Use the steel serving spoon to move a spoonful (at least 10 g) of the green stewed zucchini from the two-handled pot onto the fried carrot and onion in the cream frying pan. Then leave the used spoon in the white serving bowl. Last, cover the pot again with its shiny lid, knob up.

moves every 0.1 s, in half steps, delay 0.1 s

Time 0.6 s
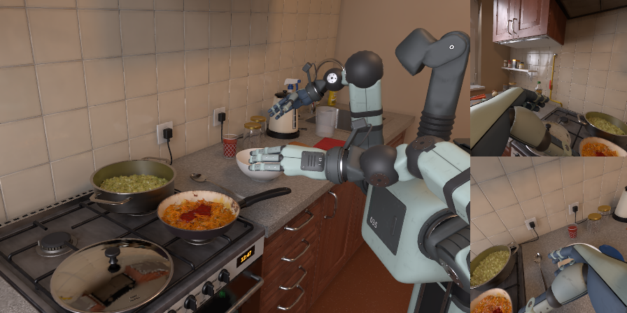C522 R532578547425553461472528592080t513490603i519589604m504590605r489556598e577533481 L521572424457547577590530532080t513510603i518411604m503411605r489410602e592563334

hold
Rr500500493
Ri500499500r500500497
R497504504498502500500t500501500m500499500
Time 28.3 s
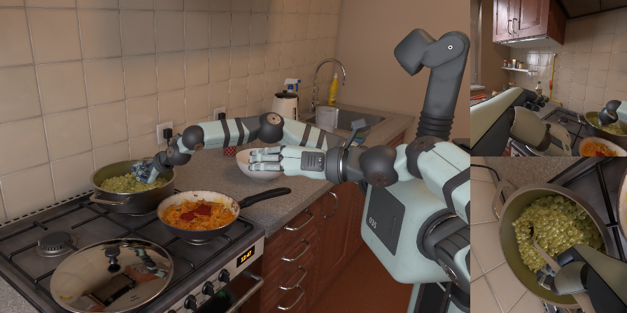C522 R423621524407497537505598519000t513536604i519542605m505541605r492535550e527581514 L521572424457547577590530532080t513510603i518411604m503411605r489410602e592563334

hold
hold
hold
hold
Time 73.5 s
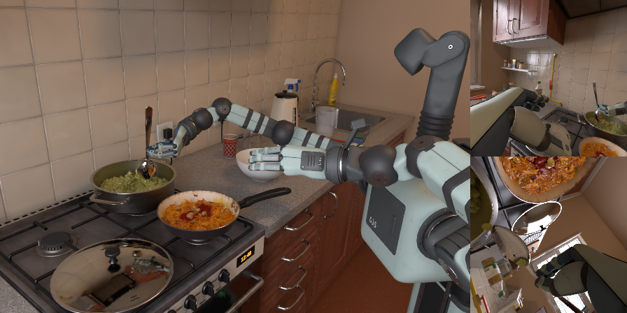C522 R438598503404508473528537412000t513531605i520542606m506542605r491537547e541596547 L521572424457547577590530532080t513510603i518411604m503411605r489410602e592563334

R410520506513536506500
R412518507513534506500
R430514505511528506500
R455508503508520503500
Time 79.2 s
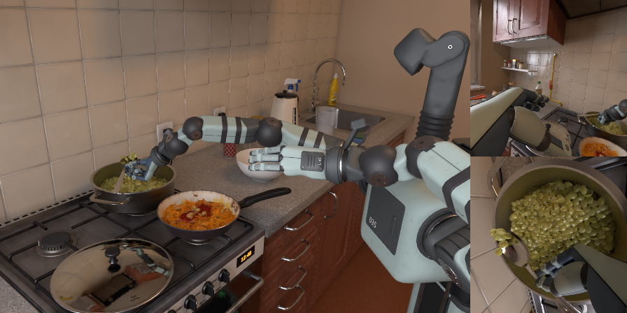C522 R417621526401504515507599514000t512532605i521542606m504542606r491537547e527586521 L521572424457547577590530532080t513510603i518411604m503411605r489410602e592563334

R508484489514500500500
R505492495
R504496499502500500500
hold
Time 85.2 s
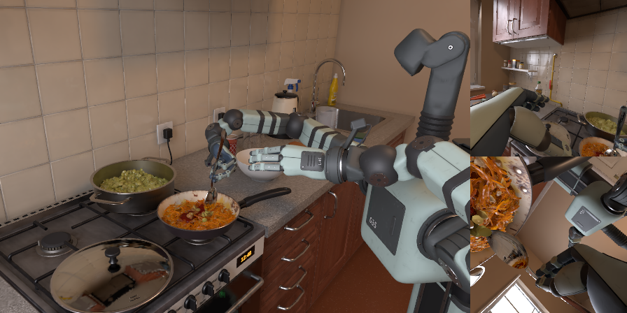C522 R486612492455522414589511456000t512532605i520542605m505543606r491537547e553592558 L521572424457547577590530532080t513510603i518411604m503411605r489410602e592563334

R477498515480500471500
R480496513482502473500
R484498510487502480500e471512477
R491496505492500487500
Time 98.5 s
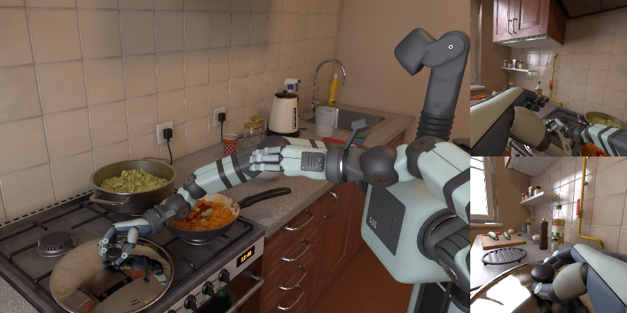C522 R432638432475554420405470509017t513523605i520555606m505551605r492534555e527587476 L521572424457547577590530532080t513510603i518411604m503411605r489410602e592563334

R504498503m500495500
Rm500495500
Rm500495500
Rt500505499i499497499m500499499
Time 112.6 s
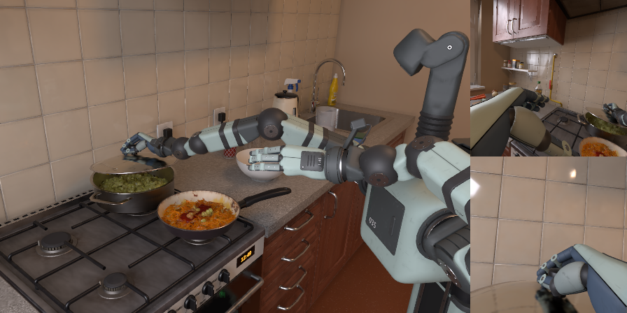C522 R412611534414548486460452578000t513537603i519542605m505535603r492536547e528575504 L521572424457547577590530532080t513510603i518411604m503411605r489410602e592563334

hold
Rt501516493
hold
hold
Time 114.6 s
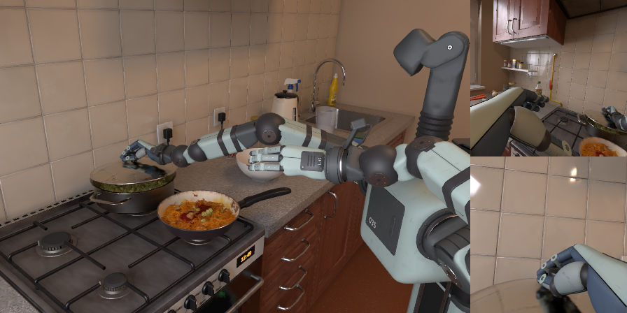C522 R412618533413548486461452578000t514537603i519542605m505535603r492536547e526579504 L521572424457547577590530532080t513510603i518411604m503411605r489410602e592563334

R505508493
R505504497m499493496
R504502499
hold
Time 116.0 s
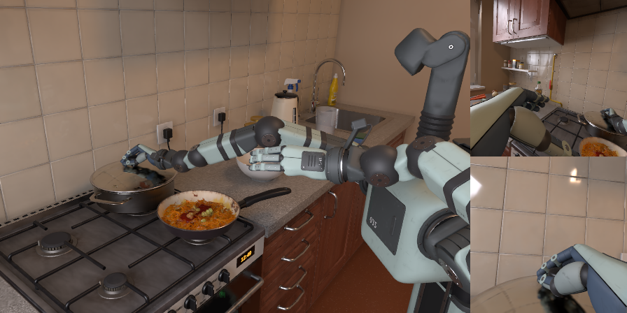C522 R413620531413547486461451578000t513537603i519542605m505537604r492536547e525581502 L521572424457547577590530532080t513510603i518411604m503411605r489410602e592563334

R502504500t501508497i499497499m500496498
Rt500501500i500499500m500499500
Rt500499500i500501500m500501500
hold
Rt499499500i500501500m500501500
Rt499499500i500501500m500501500
Rt499495500i500504500m500506500
Rt498488500i501509500m500516501r500499502
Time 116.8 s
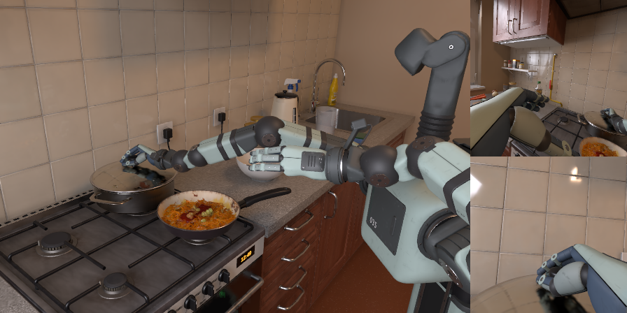C522 R413621531414548486460452578000t514535604i520545605m505539604r492536547e525581502 L521572424457547577590530532080t513510603i518411604m503411605r489410602e592563334

Rt498486500i500510500m500520500r500497506
Rt499490501m499517501r500498507
Rt498491502m500506501r500499506
Rt497492502m500499501r500500505
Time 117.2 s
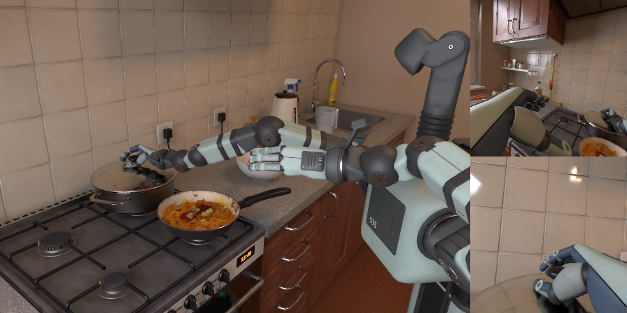C522 R413621532414548486460452578017t515526603i520554605m505558604r492534552e525581502 L521572424457547577590530532080t513510603i518411604m503411605r489410602e592563334

R500500498498500500500t497487501i500505500m501501500
R500498498494500499500t496482500i500508500m500505500r500500504
R500498498492500499500t496477499i500511500m500510500r500500504
R500498498492500499500t495475498i500512500m500511500
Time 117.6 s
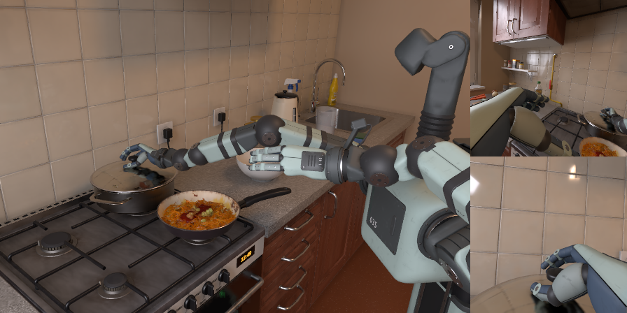C522 R413620532414548485461454580029t515519604i520560605m505560605r492534556e526580502 L521572424457547577590530532080t513510603i518411604m503411605r489410602e592563334

R502500498492500499500t495473497i500512500m500512500
R502500498492500499500t494476497i500508500
R502500498492500497500
R504500499494500497500t491486497
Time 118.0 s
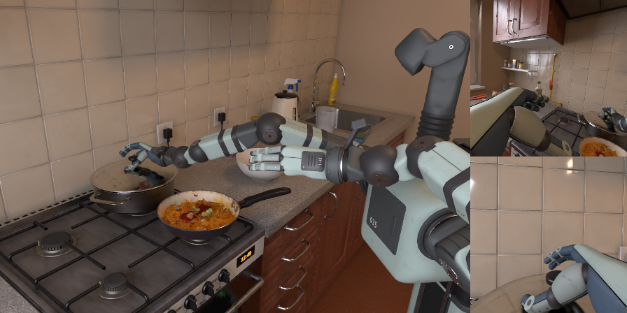C522 R413619532414548482461460583062t518498603i520573605m505573605r492534558e526578504 L521572424457547577590530532080t513510603i518411604m503411605r489410602e592563334

R504500499494498499500t490491497r500500499
R506500499494498499500t489493498
R508498499494500499500t488495498
R508498501494500497500t488497498r500500498
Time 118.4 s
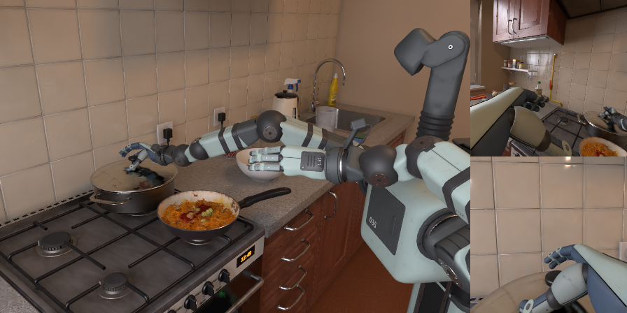C522 R413619532414547479460465585066t515495603i520573605m505574605r491534558e527577505 L521572424457547577590530532080t513510603i518411604m503411605r489410602e592563334

R510494502494500497500t489501498
R514490504t490503498r500500497
R519480505t497506501i500501500r500500498
R527470508t502506503i500500501r500500499
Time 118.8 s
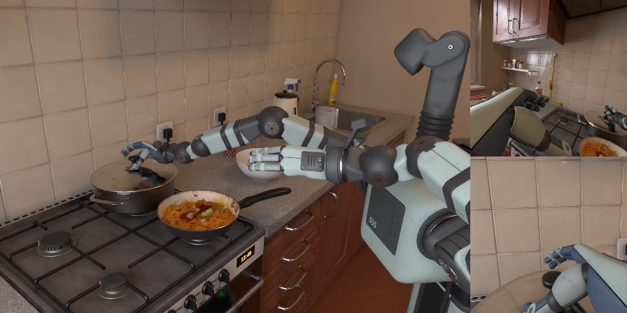C522 R416617533415547478460468586063t508498602i520574605m505574605r491534555e529573506 L521572424457547577590530532080t513510603i518411604m503411605r489410602e592563334

R535458507t505506503i500501500m500501500
R544452505
R551442500i500501500
R557434497i500501500m500501500
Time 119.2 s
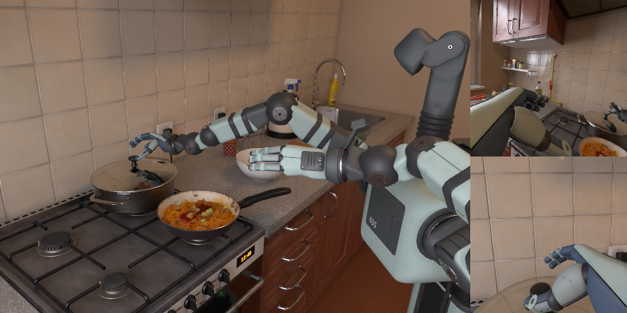C522 R424608534415547478460468586058t512504605i520574605m505574605r491534555e535561506 L521572424457547577590530532080t513510603i518411604m503411605r489410602e592563334

R564426492t500499500i500501500
R566426490t500499500
R556436492e553448484
R539456494
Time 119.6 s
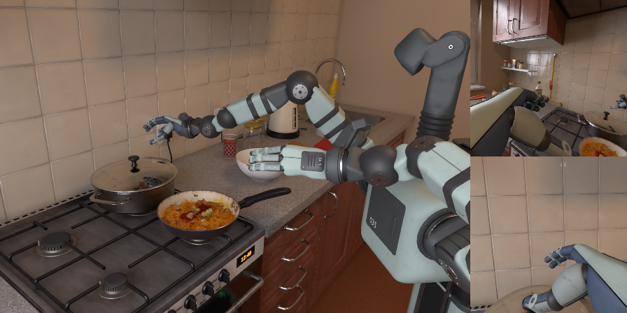C522 R435594532415547478460467585059t512503605i520575605m505575605r491534555e545550505 L521572424457547577590530532080t513510603i518411604m503411605r489410602e592563334

R521476495
R508490499
hold
hold
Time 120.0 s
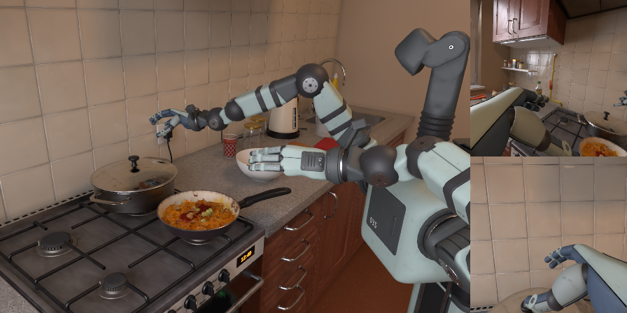C522 R439590531415548478459467585059t512503605i520575605m505575605r491534555e551545503 L521572424457547577590530532080t513510603i518411604m503411605r489410602e592563334

hold
hold
hold
hold
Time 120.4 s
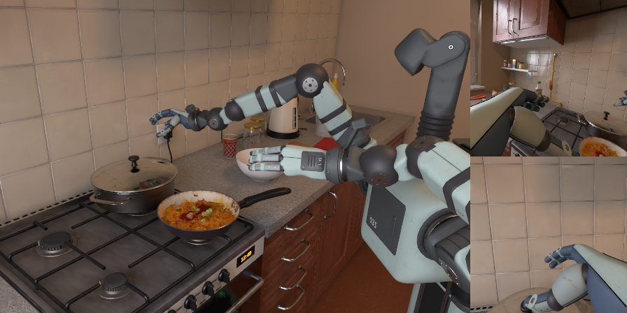C522 R439590531415547478459467585059t512503605i520575605m505575605r491534555e551545503 L521572424457547577590530532080t513510603i518411604m503411605r489410602e592563334

hold
hold
hold
hold
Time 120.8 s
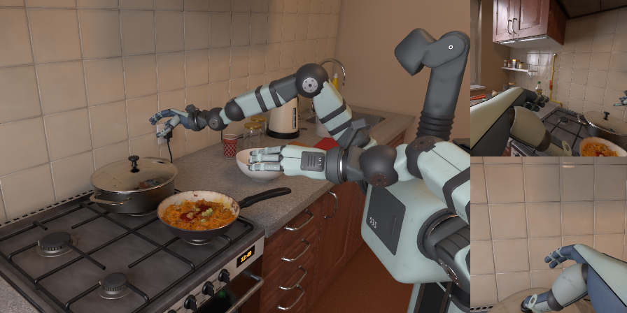C522 R439590531415547478459467585059t512503605i520575605m505575605r491534555e551545503 L521572424457547577590530532080t513510603i518411604m503411605r489410602e592563334

done
